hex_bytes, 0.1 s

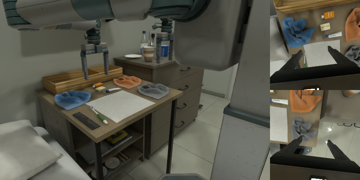R 186 216 1063, 0 100 0, 72 0 69, 114. L -206 258 877, 0 100 0, 70 0 72, 116. Base. Camera 1160, 0 37 93, 100 1 0

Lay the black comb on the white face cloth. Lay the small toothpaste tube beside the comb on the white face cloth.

8507368307F980A8D622E7B279E83A8008008001DE800800800
